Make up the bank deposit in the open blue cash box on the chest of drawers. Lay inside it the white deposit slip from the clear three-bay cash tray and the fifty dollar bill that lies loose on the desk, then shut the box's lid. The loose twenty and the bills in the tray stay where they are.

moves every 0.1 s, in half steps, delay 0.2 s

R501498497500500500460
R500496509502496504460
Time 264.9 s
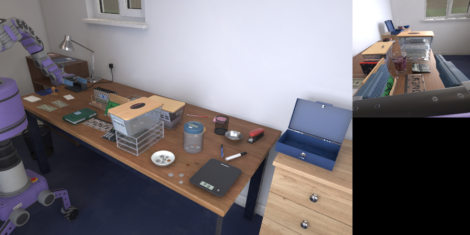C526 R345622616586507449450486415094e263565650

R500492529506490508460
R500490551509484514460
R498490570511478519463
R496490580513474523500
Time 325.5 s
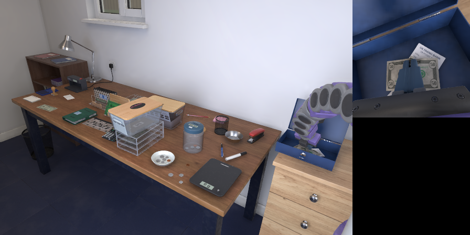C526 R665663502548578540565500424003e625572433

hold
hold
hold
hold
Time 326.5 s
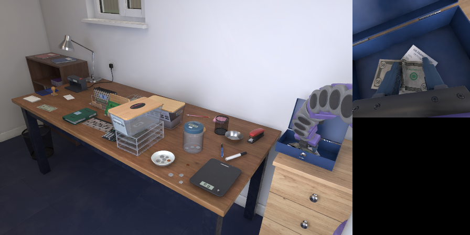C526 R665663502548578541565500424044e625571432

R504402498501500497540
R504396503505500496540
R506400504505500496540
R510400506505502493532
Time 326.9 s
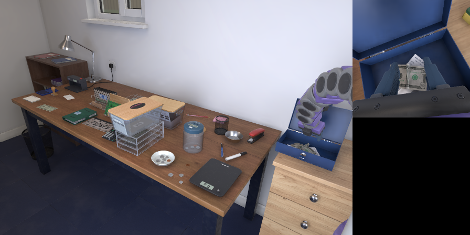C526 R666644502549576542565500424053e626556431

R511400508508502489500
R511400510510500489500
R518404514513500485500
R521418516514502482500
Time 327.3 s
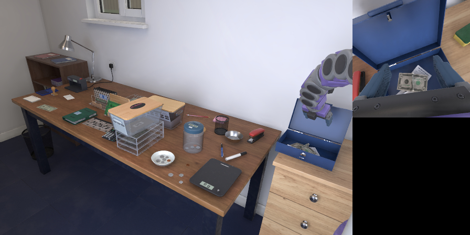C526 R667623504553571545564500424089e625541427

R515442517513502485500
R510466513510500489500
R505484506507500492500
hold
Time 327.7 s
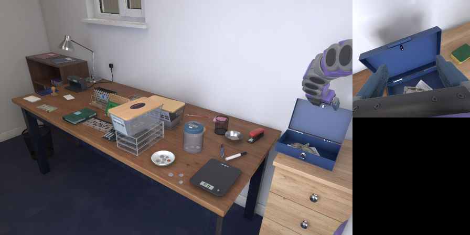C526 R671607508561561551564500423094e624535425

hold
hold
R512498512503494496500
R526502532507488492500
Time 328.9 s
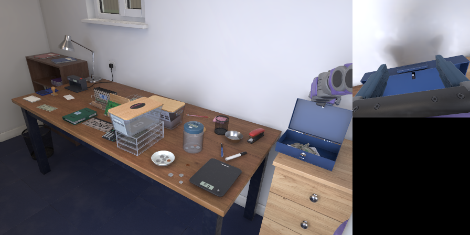C526 R683609526558543570577500436094e637552429

R505512502502498499500
hold
hold
R498496496500500500470
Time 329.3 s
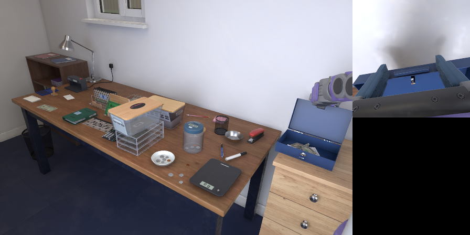C526 R685613528557541571578500438094e639558430

hold
hold
hold
hold
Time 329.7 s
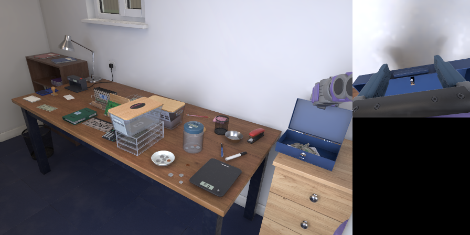C526 R685613528557541572579500438088e640558430

hold
hold
R502496495500500500493
R502496495500500500504
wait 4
R485490478
R469486459
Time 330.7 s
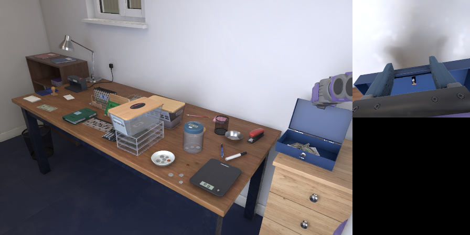C526 R685613529557541572579500438070e639558430

R457488443503500501500
R453492438
R452500436501498502500
R452508436
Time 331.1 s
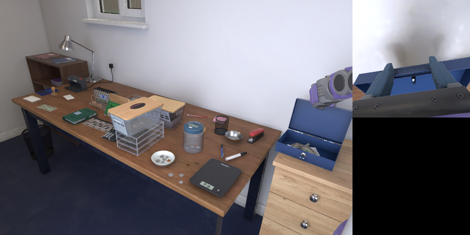C526 R679611521557540572578499438070e635552426

R450518437
R451526439499500503500
R455534442501500502500
R458540445e445516482
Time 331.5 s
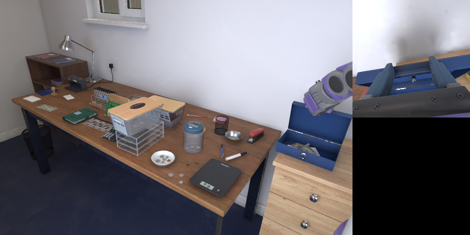C526 R669612508557538573579500438070e624548417

R460546448502500499500e445524491
R462550454504500498500e451534495
R467556458505500497500e462546498
R469560462507500497500e467552505
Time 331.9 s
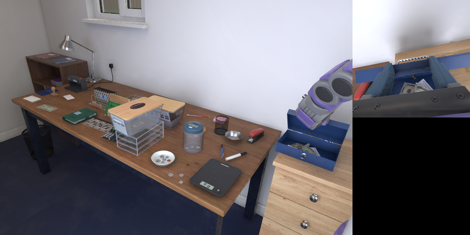C526 R659620495558536573579500438069e611552411

R471566467508500494500e474560510
R475568472506500495500e487566510
R481570474506500495500e499574507
R486564480508500494500e510576506
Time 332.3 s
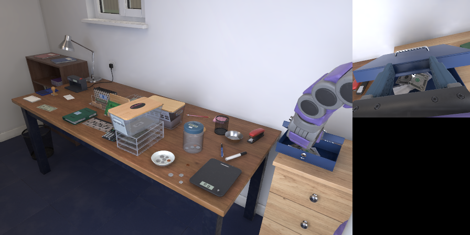C526 R653632487559530575578500438070e602563410

R490554485507498497500e514564507
R495540489504498498500
R497534493
R497530495499498503500
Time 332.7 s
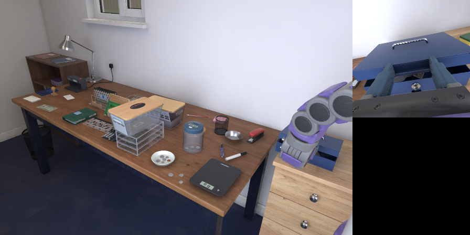C526 R650646483561522576578499438070e603578411

R498518496
hold
hold
hold
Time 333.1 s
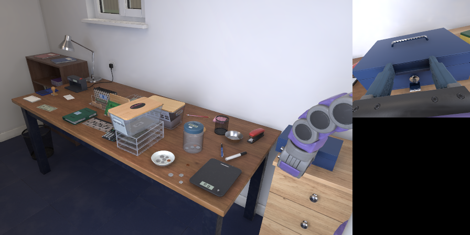C526 R649651483561518577578500438070e605585412

R499504498
R499502498497500504524
hold
R501500497
hold
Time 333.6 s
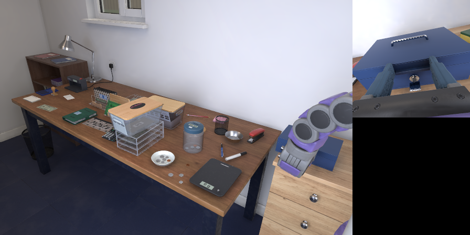C526 R649651483561519577578500438071e605584412

hold
hold
R497496495
R486492480
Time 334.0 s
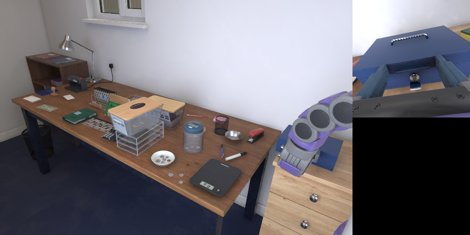C526 R649652483561520577578500438094e605584412

R472484465e450486484
R465460455e424468476
R462436454502500499500e411452467
R471418463504502498500e418444468
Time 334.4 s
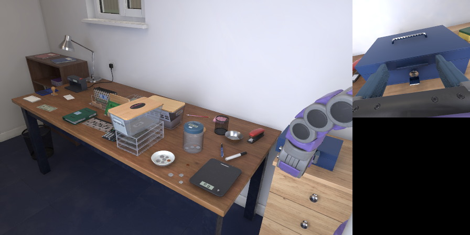C526 R646651479560521577579500438094e600582409

R478416473503502496500e432444475
R485432483
R493448486504502498500
R497472493
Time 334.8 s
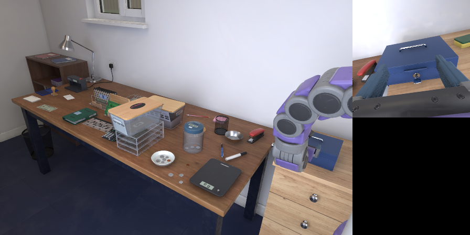C526 R640636471560519578579500439094e583571402

hold
R501496497500502500500
hold
hold
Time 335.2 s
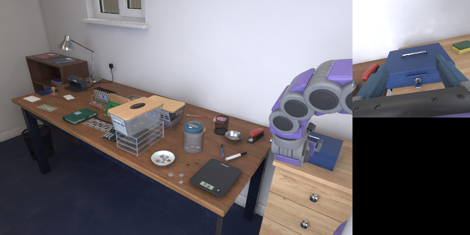C526 R639629470560517578579500439094e579567399

hold
hold
hold
hold
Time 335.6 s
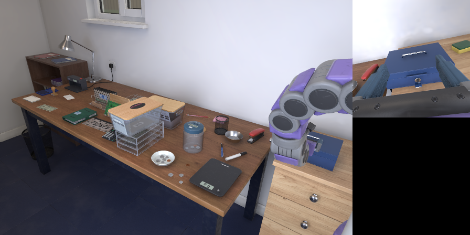C526 R639629470561518577579500438094e578567399

hold
hold
hold
hold
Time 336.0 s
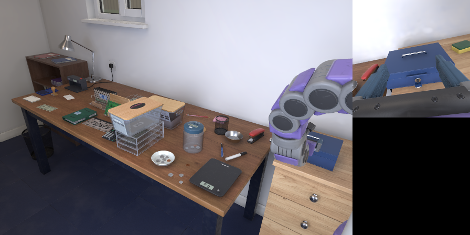C526 R639629470561518577579500438094e578567399

done
